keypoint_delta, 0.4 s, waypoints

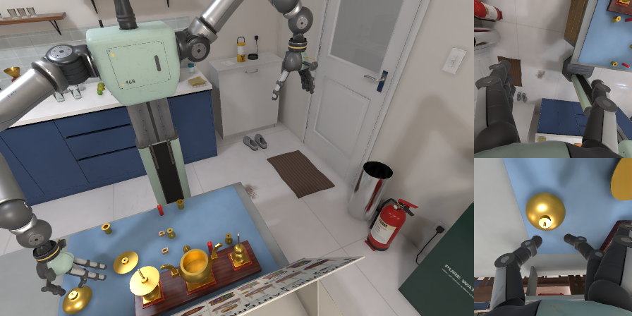R -560 801 352, 9 98 -20, 91 0 42, 36, tips 0 -27 145, 23 101 131, 0 26 147, -23 101 131. L 193 388 866, 0 100 0, -89 0 -45, 126, tips 0 76 145, 23 -74 147, 0 -74 147, -23 -74 147. Base. Camera 906, -2 63 78, 100 3 0

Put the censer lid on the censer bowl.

R486506499492500502503500500t500500500i500502498m500500500r500502498 L500500500 B500500500
